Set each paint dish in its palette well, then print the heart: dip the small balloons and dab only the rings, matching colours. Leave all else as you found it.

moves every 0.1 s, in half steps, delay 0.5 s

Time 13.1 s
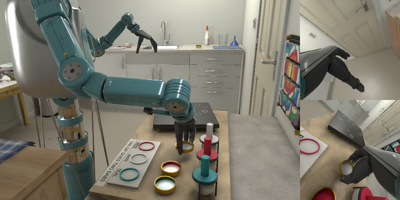C518 R524593412500600499548501588051t515511625i521577625m504576625e449535407 L493542616500600500402500481096t515512623i521394624m504394625e412534628

R435500490502532501500
R458500494502526501500
R481502497499514502500
R493502500
R500500500500500500500
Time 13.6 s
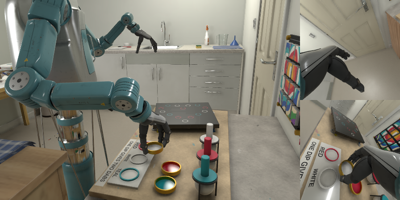C518 R499591409501600500575500566051t515511625i521577625m504576625e413540404 L493541616500600500402500481096t515512623i521394624m504394625e412534628

hold
hold
R502512501
R504524501
R503528499
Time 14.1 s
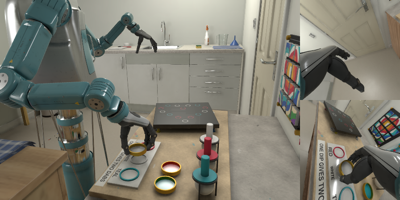C518 R489591407500600500586500551051t515511625i521577625m504576625e400541407 L493542616500600500402500481096t515512623i521394624m504394625e412534628

R500524500
R499518502
R500512500
hold
hold
